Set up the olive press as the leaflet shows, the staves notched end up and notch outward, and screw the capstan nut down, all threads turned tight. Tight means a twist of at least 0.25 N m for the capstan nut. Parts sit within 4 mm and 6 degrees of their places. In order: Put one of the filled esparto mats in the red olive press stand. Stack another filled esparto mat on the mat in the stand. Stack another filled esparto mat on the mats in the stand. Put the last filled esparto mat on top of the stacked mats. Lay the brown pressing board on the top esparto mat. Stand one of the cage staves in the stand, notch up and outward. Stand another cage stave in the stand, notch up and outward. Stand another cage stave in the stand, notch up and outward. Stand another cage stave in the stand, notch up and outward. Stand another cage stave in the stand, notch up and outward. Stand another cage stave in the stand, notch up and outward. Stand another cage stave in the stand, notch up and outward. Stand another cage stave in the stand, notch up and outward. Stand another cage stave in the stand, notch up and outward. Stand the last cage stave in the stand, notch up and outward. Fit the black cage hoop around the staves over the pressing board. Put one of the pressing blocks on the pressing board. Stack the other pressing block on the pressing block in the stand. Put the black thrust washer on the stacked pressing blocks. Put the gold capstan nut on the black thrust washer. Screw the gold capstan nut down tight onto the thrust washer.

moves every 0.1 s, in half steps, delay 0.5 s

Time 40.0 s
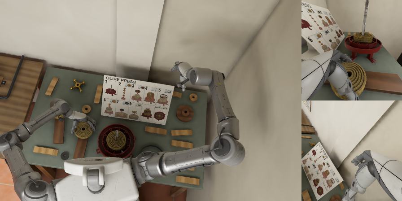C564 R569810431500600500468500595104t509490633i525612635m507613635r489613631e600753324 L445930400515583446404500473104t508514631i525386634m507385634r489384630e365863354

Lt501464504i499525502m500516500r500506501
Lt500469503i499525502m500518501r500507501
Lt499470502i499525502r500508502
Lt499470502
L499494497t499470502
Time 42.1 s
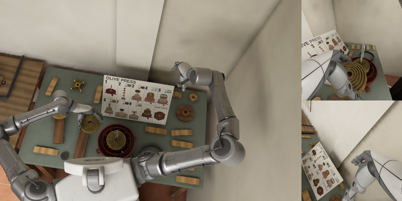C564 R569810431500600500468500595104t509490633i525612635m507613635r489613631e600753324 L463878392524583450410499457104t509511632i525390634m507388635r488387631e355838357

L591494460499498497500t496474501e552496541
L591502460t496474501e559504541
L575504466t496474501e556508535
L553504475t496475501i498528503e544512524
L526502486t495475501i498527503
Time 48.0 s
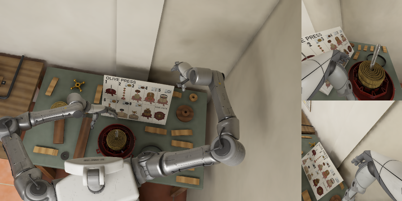C564 R569810431500600500468500595104t509490633i525612635m507613635r489613631e600753324 L473896403528584453414500448104t507524626i525375627m506374628r489373623e365842364

L405520535497498501500e489504488
L404520537499496502500e492506490
L405520538500496500500e497510493
L404520537e503508499
L404520537500498500500e510508507
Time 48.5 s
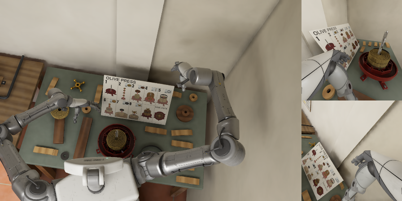C564 R569810431500600500468500595104t509490633i525612635m507613635r489613631e600753324 L447902413530584454415501447104t507524626i525375627m506374628r489373623e357845356

L404520537e516506513
L410522534499498502500e524506521
L433534525
L458542516
L479530506
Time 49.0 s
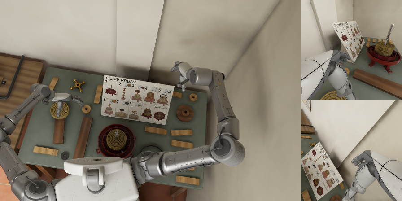C564 R569810431500600500468500595104t509490633i525612635m507613635r489613631e600753324 L418908425532583454417501444104t507524626i525375627m506374628r489373623e356847354

L493508500502500501500
L499498497
hold
L499502497
L499520497
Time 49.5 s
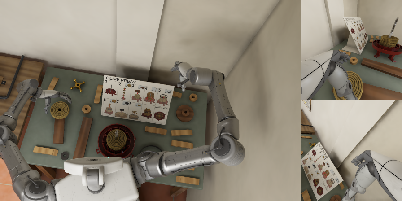C564 R569810431500600500468500595104t509490633i525612635m507613635r489613631e600753324 L405916430532582453417500444104t507524626i525375627m506374628r489373623e362851358

L501540498
L501554498
L499556497
L499542497
L499524497
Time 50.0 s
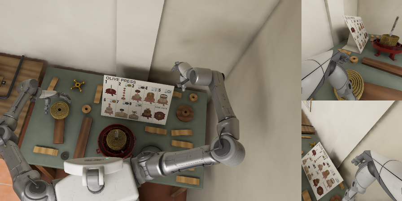C564 R569810431500600500468500595104t509490633i525612635m507613635r489613631e600753324 L405919430532583454417500444104t507524626i525375627m506374628r489373623e362852358

hold
hold
L498498496
hold
Lt500498500i500502501m500502501r500502501
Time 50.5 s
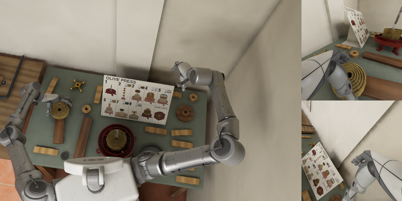C564 R569810431500600500468500595104t509490633i525612635m507613635r489613631e600753324 L405930430532583454417500444104t507524626i525375627m506374628r489373623e370858361

Lt501495502i500505504m500506504r500506504
Lt501492504i500508505m500509505r500509506
Lt501490506i500510506m500511506r500511506
Lt501491505i500511506m500511505r500511505
Lt500497501i500511504m500511503r500511502
Lt500502499i500501500m500501500r500499500
Lt501480505i500504501m500502499r500502501
